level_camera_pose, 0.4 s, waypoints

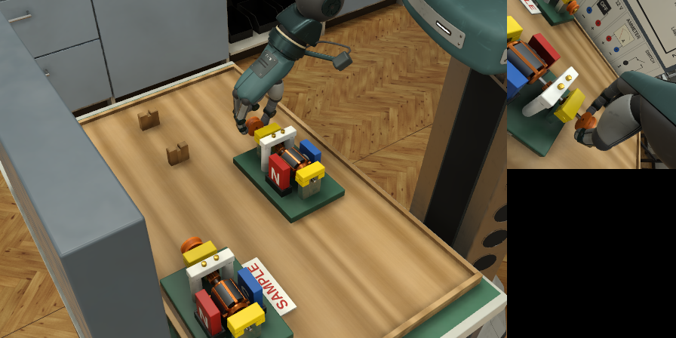R -5 595 743, -8 99 12, -83 0 -55, 15, tips 15 26 124, 15 67 125, 7 44 65. Base. Camera 665, -1 69 73, 100 1 0
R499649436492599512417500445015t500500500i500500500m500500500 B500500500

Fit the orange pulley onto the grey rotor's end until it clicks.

R499648436492599512417500444000t501505499i501494499
